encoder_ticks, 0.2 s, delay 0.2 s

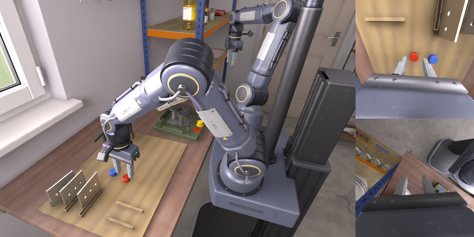R joints 46 -17 -5 101 -14 80 -85, 191 -483 1114, 0 0 -100, -58 82 0, 40. L joints 8 28 4 105 -29 50 -81, 448 264 914, 0 0 -100, 100 -10 0, 42. Torso joints 514. Base. Camera 112 713 1482, 26 -80 -54, -95 -31 2
2570,1860,1992,3199,1888,2956,1076,40,2144,2362,2096,3239,1716,2612,1127,42,514,0,0,2048

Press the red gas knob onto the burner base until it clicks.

2570,1860,1992,3199,1888,2956,1076,40,2144,2393,2081,3253,1694,2570,1145,42,514,0,0,2048
